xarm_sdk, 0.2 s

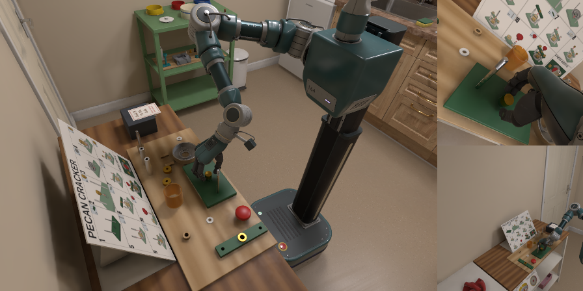R 495 3 54, 1 0 -100, 100 5 1, 33, tips 15 23 125, 23 71 125, 6 70 126, -10 39 64, -22 40 58. Base. Camera 728 528 746, -32 -64 -70, -90 44 2
arm.set_servo_cartesian([494.7, 3.1, 54.1, 179.4, 0.2, 92.9])
arm.set_gripper_position(292)
arm.move_thumb(14.9, 22.8, 124.7)
arm.move_index(23.5, 71.1, 125.5)
arm.move_middle(6.4, 70.4, 125.6)
arm.move_ring(-10.1, 39.2, 64.3)
arm.move_little(-21.8, 39.6, 57.7)
base.move(0.0, 0.0, 0.0)

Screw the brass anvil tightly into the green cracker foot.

arm.set_servo_cartesian([494.7, 2.2, 54.8, 179.5, 0.1, 118.4])
arm.set_gripper_position(291)
arm.move_thumb(14.3, 23.0, 124.3)
arm.move_index(23.5, 71.0, 125.5)
arm.move_middle(6.4, 70.3, 125.6)
arm.move_ring(-10.1, 40.2, 65.3)
arm.move_little(-20.9, 39.7, 58.9)
base.move(-0.2, 0.0, 0.0)
